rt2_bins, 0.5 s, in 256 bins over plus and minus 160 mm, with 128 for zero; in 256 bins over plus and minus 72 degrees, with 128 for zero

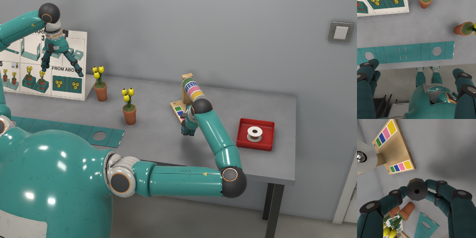R 463 -305 100, 48 39 -79, -78 -23 -59, 27, tips 0 -22 145, 12 23 147, -12 20 146. L 408 163 289, 0 0 -100, 0 -100 0, 126, tips 0 75 145, 12 -74 147, -12 -74 147. Base. Camera -768 -719 1272, 70 25 -66, 32 -95 -2

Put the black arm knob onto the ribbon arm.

0 144 108 137 147 105 126 231 128 128 128 128 128 128 128 128 128 128 128 128 128 128 128 0 128 128 128 128 128 128 128 128 128 128 128 128
